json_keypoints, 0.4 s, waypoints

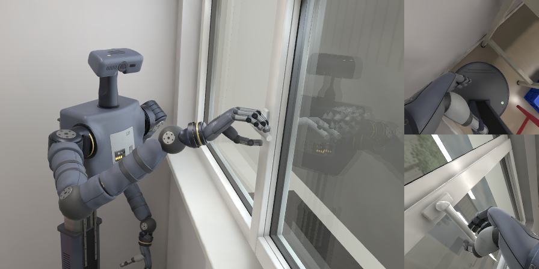R 732 -193 1587, 90 30 -31, 24 24 94, 25, tips 16 27 124, 21 68 125, 4 67 125, -12 67 122, -28 69 109. L 87 99 690, -42 -62 -66, -68 -26 68, 96, tips 15 12 123, 21 -106 124, 4 -106 125, -13 -107 122, -28 -105 102. Camera 1135 -1166 1964, -47 81 -35, 85 53 6
{"right": {"points": [624.1, -229.3, 1624.5, 726.8, -198.8, 1565.8, 737.8, -187.8, 1608.3], "thumb": [15.5, 26.9, 124.2], "index": [20.9, 67.6, 125.0], "middle": [4.1, 66.7, 125.3], "ring": [-12.4, 66.6, 121.7], "little": [-27.8, 68.8, 109.0]}, "left": {"points": [138.0, 173.1, 769.4, 47.7, 83.5, 729.6, 127.1, 113.7, 650.6], "thumb": [15.3, 12.0, 123.1], "index": [21.1, -105.9, 124.2], "middle": [4.1, -106.3, 125.3], "ring": [-12.6, -106.9, 121.5], "little": [-28.2, -104.5, 102.1]}}

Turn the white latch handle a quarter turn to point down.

{"right": {"points": [625.3, -228.7, 1624.4, 729.3, -197.0, 1570.6, 737.8, -188.5, 1603.5], "thumb": [15.0, 32.5, 124.2], "index": [20.9, 64.2, 125.1], "middle": [4.1, 62.1, 125.4], "ring": [-12.4, 58.7, 121.8], "little": [-27.9, 60.9, 109.0]}, "left": {"points": [137.8, 173.0, 769.4, 47.5, 83.3, 729.6, 126.9, 113.6, 650.6]}}
